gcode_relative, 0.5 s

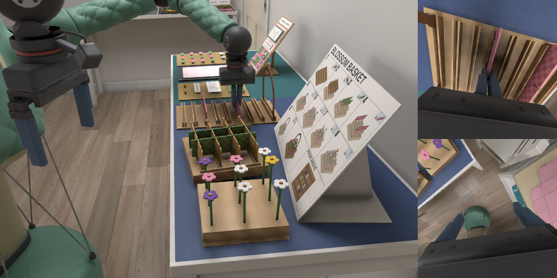R 645 -361 267, 0 0 -100, 0 -100 0, 110. L 773 328 41, 0 0 -100, -94 -35 0, 5. Camera 985 -756 516, -24 84 -48, 96 26 -3

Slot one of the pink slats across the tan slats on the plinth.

T2 G91 G1 X0.3 Y-0.6 Z12.6 A0.0 B0.0 C0.0 S0.0
